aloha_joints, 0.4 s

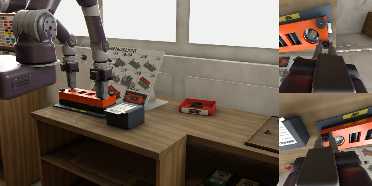R joints -2 37 37 84 0 22 -163, 455 -175 93, 0 0 -100, 25 97 0, 24. L joints -14 60 20 56 0 44 164, 563 64 93, 1 -1 -100, 50 87 0, 23. Torso joints 851. Base. Camera -675 -857 470, 88 39 -27, 40 -92 -1
[-0.241, 1.043, 0.354, 0.973, 0.008, 0.759, 2.855, 0.24, -0.036, 0.638, 0.638, 1.474, 0.000, 0.388, -2.852, 0.25, 0.851, 0.000, 0.000, 0.000]

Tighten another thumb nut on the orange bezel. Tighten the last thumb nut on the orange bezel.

[-0.242, 1.038, 0.358, 0.976, 0.007, 0.754, 1.966, 0.00, -0.036, 0.637, 0.638, 1.477, -0.003, 0.387, -1.961, 0.00, 0.851, 0.000, 0.000, 0.000]
